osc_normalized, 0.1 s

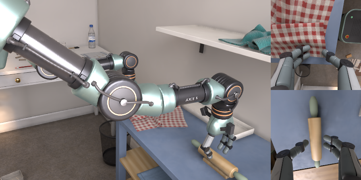R 665 -306 56, 14 5 -99, 99 1 14, 39, tips 0 -28 145, 12 28 147, -12 28 146. L 570 128 18, 1 -7 -100, -100 0 -1, 31, tips 0 25 145, 12 -23 147, -12 -24 147. Base. Camera 121 -727 529, 45 80 -39, 88 -47 3

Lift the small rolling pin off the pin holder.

[-0.038, 0.125, 0.011, 0.049, 0.013, 0.029, 0.36, 0.000, -0.005, 0.006, 0.000, 0.000, 0.000, 0.000, 0.000, 0.000, 0.000, 0.000, 0.000, 0.000, 0.000, 0.000, 0.49, 0.000, 0.000, 0.000, 0.000, 0.000, 0.000, 0.000, 0.000, 0.000, 0.000, 0.000, 0.000]
